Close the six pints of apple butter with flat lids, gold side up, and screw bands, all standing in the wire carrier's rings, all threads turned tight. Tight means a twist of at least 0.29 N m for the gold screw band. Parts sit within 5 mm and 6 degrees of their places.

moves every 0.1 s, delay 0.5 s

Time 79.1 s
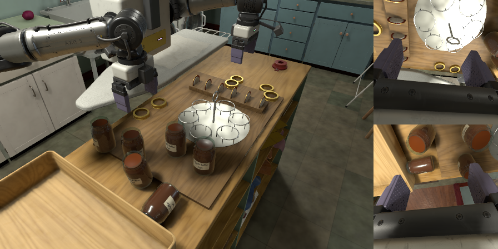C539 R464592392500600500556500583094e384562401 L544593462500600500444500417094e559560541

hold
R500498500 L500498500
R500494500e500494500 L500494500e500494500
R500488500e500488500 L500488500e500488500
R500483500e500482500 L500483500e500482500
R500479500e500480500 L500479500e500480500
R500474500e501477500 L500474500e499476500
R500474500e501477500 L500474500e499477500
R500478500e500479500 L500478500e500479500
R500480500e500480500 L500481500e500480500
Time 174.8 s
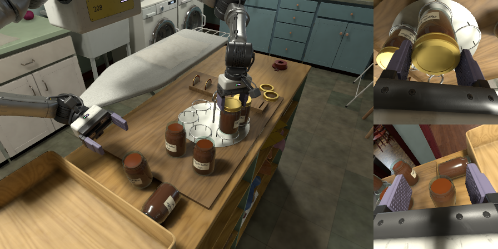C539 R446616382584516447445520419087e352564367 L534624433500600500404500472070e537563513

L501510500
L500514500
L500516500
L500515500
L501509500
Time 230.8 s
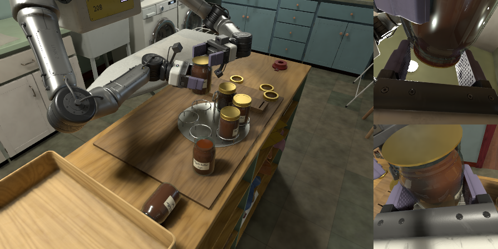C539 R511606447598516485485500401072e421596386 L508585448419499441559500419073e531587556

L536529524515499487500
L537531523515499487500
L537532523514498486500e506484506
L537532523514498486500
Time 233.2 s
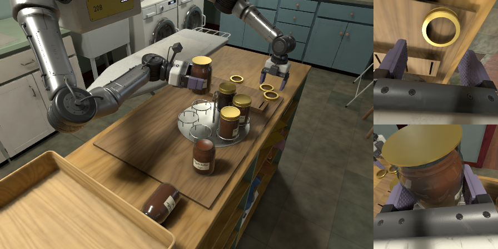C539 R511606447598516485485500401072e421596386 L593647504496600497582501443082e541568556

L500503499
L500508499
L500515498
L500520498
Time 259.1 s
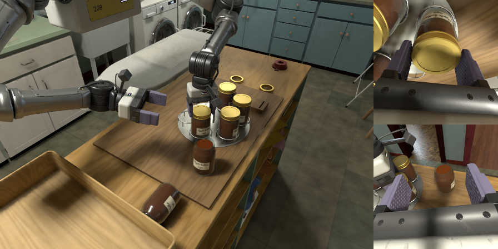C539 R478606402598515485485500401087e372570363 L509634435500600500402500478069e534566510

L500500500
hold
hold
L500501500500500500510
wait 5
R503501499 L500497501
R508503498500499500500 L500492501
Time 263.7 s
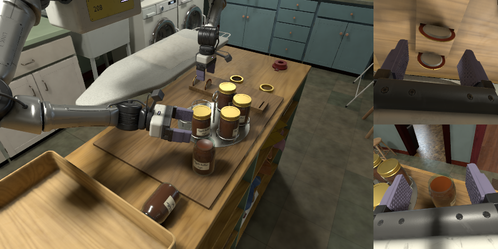C539 R499616395599515493493500400087e387576364 L518642520500600500445500417079e531559592

R507524500
R510534499 L500501500
R513542499 L500504500
R515546499e520525517 L500509500
R515545499 L500517500
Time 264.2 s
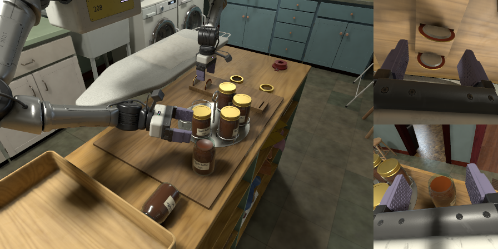C539 R500618395599515493493500400087e388577365 L518642520500600500445500417079e531559592

R515538498 L500523500
R513529499 L500523500
R511519499 L500520500
R507511499 L501513499
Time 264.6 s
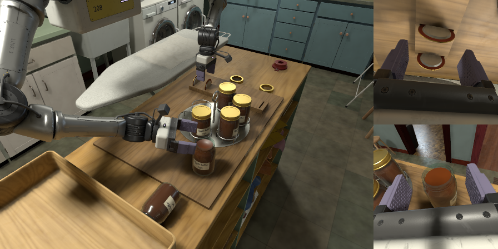C539 R504630395599515493493500400087e392584369 L518643520500600500445500417079e531559592

R504506499 L500507500
L500502500
hold
hold
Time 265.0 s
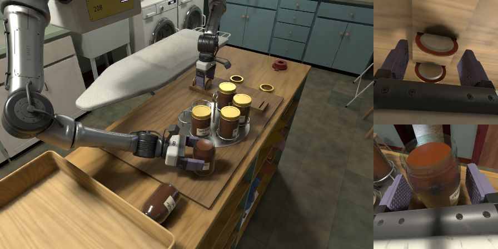C539 R510646395599515494493500400087e400593376 L518651520500600500445500417079e531564589

R500500500500500500472 L500500499500499500472
R500500500
hold
hold
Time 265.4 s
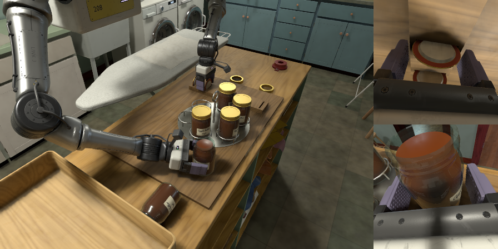C539 R512649394599515493493500400087e402595378 L518655520500600500445500417079e531565588

hold
hold
hold
hold
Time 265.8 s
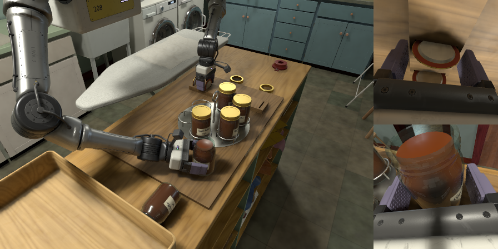C539 R512649394599515493493500400087e402595378 L518655520500600500445500416079e531566588

hold
hold
R500497500 L500497500
R500492500 L500493500
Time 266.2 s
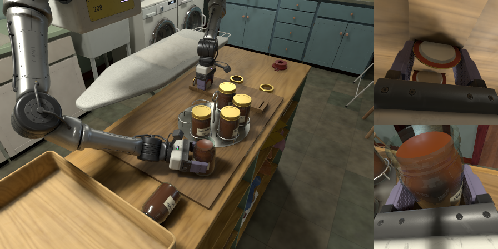C539 R512649394599515494493500400072e402595378 L518655520500600500445500416062e531566588

R500482502 L500486500500500501500
R502471505 L501480499499499502500
R501460510500501500500e496484487 L500473499496496504500e499483512
R501451515500502499500e498480485 L499469497494492506500e498480515
R501447520500502499500e501479485 L500467492492489509500
R501447523 L500468486491488511500
R500452528499502500500 L500470480491487512500
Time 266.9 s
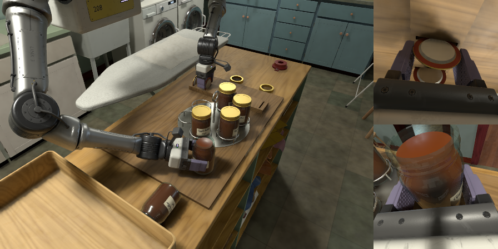C539 R512646395599516493493500400072e401594377 L518652520500600500445500416062e531564589

R500460535 L500472475491487513500
R500472545500502499500 L500473472492487514500
R500480551 L501473472492487514500
R499487556500502499500 L500473471492487514500
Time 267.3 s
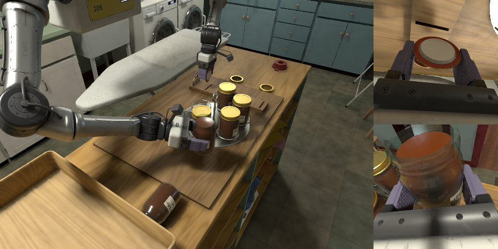C539 R512626402598516491491500400072e401584370 L518638518490599490457487411062e530556596

R499490557500502499500e530520524 L500473471493488515500
R500493553e529519526 L501473471493488516500
R500493545500501499500e525517525 L501472471494488516500
R500494532 L501472471494489516500
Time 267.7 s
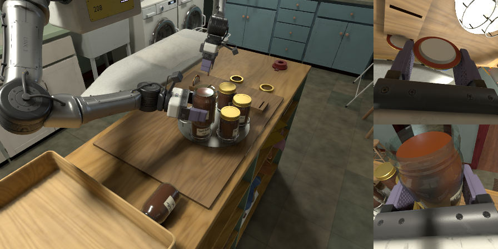C539 R511611418598516488488500401072e408585372 L518626507475594475478469407062e531553595

R499496520500501500500 L500472471495490516500
R500498508 L501473471495490517500
L500473471495490518500
L501472472496491518500
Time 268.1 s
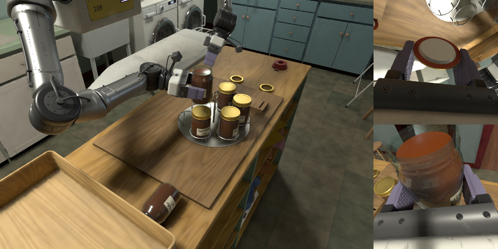C539 R511608440598515486486500401072e419593382 L518615496462583460503458409062e533553592

L501472472496492518500e507501485
L502472472496492519500e506504484
L502472472497492519500e505507484
L501471472497493519500e505508482
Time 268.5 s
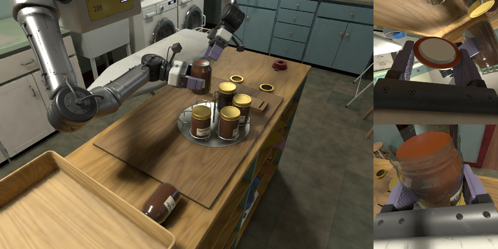C539 R510607447598516484484500401072e422595385 L518603484450569448527455415062e536554587

L500472472497494519500e505507481
L498477473497495520500
L494483474498495520500
L489491476498496520500
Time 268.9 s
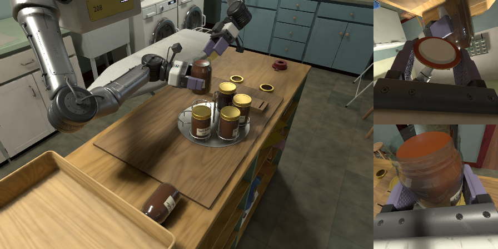C539 R511607447598515484484500401072e422595385 L519592472441552438548461421062e538556580

L485497477498497520500e494531483
L482502479498498520500e489539483
L481505480499498518500e486540484
L484506483499499515500e486535485
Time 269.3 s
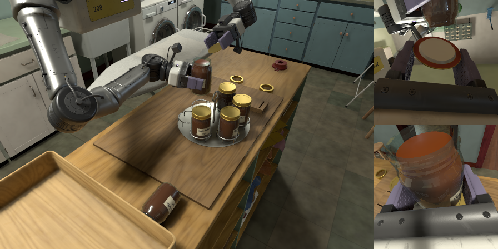C539 R511606447598515484484500401072e422595385 L518582462435534432562472426062e540559574

L488506487499499510500e487530488
L492505492499500506500e490521492
L496504496e493513496
L499502498
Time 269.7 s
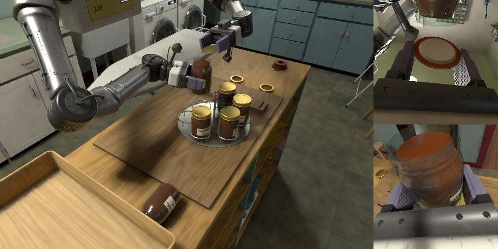C539 R511607447598515485484500401072e422595385 L513580452431513429570490430062e538570567

hold
hold
hold
L501502500
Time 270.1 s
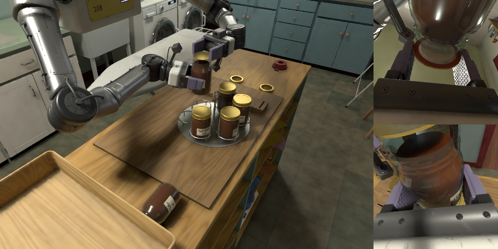C539 R510607447598516485484500401072e422595385 L507582447431500428572501431062e532584561

L501504501499500501500
L500505501
L500506500
L501505499
L501504500500500500511
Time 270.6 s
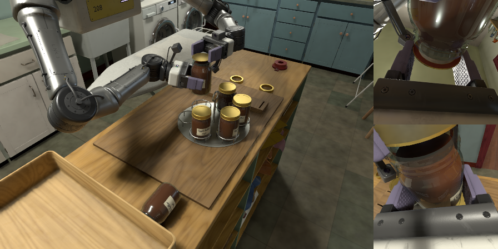C539 R510607447598515485484500401072e422595385 L507583446431500428572501431062e532584561

hold
hold
hold
hold
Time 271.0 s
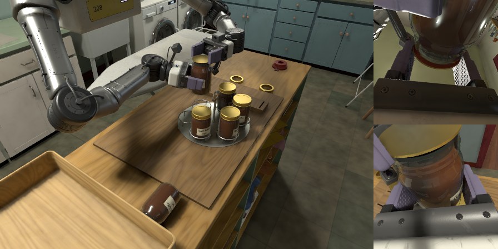C539 R510607447598515485484500401072e422595385 L507585446431499428572501431062e530586561

hold
L501498501
L504496504501500499500
L511494511502500496500
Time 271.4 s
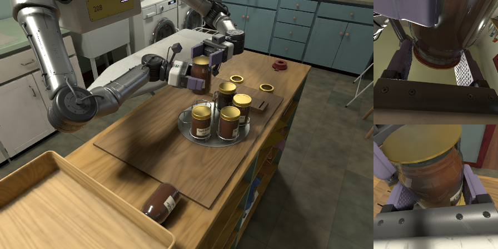C539 R510607447598515485484500401072e422595385 L507586447431499428572501431073e530586561

L519495518503500492500
L527500526505500488500
L533508531507501485500
L536518534509501482500
L537526533509502481509
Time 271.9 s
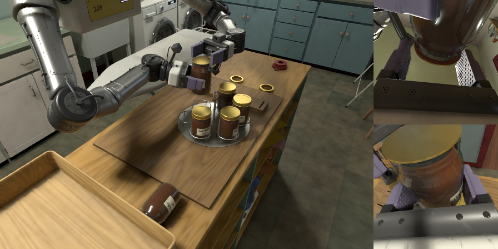C539 R510607447598515485484500401072e422595385 L509585449431502428572500431073e531584563

L537531533509502482500e503481517
L537533532509503482500
L538533533509503482500
L538533533509504482500
